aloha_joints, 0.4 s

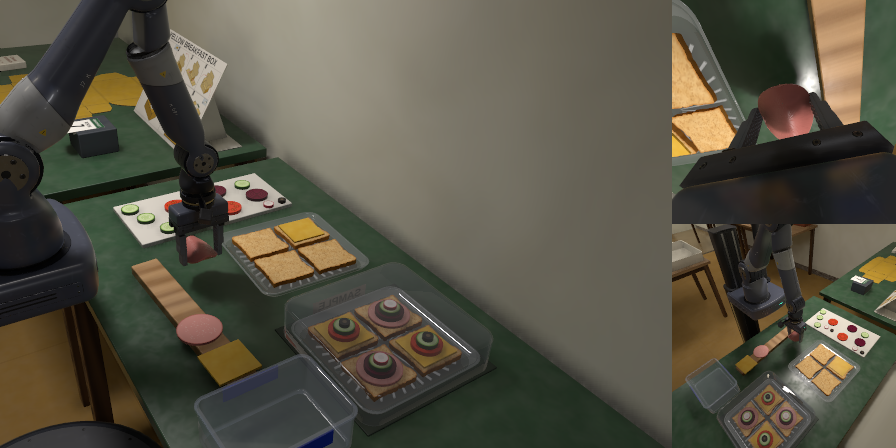R joints 2 47 114 0 20 85, 387 -9 861, -1 0 -100, -100 -6 1, 68. Torso joints 586. Base. Camera -27 -1044 1599, 51 69 -51, 83 -56 6
[0.029, 0.820, 1.983, -0.002, 0.347, 1.489, 0.62, 0.586, 0.000, 0.000, 0.000]

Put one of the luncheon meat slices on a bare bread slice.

[0.086, 0.936, 1.640, -0.004, 0.571, 1.434, 0.62, 0.586, 0.000, 0.000, 0.000]
